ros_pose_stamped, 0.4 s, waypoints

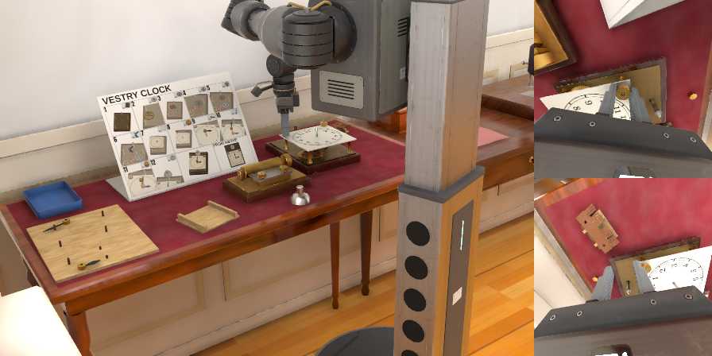R 450 -311 151, 0 -1 -100, -93 36 0, 35. L 470 -123 90, 0 0 -100, 70 -72 0, 23. Base. Camera -760 1301 738, 62 -68 -39, -75 -66 -5
right_pose: {position: {x: 0.4502, y: -0.3105, z: 0.1508}, orientation: {x: 0.564, y: -0.826, z: 0.003, w: 0.003}}
right_gripper: {position: 0.0353}
left_pose: {position: {x: 0.4702, y: -0.1230, z: 0.0902}, orientation: {x: 0.927, y: 0.375, z: -0.001, w: 0.001}}
left_gripper: {position: 0.0233}
base: {forward: 0.0000, left: 0.0000, turn_left: 0.000}

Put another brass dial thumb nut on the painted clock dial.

right_pose: {position: {x: 0.4498, y: -0.3100, z: 0.1515}, orientation: {x: 0.564, y: -0.826, z: 0.003, w: 0.004}}
left_pose: {position: {x: 0.4694, y: -0.1231, z: 0.0915}, orientation: {x: 0.998, y: -0.069, z: -0.001, w: 0.000}}
left_gripper: {position: 0.0000}
